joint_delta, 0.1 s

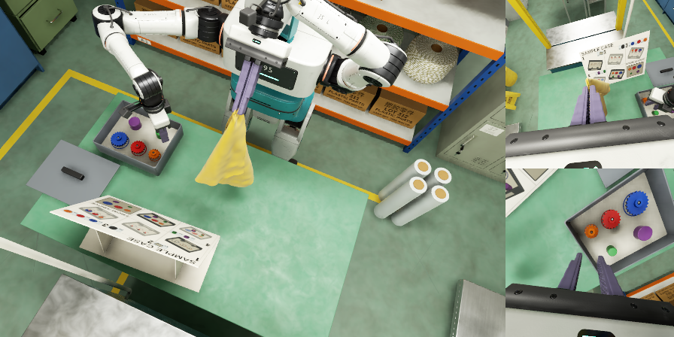R joints 103 58 -91 116 -80 96 -82, 401 -252 142, 0 0 -100, -64 -76 0, 34. L joints 146 13 -83 79 104 -104 64, 432 28 514, 63 0 -78, -7 -100 -5, 3. Torso joints 301. Base. Camera 858 182 1171, -41 -9 -91, -39 92 8

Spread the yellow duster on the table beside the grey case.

L500500500500500500500497 B500500500
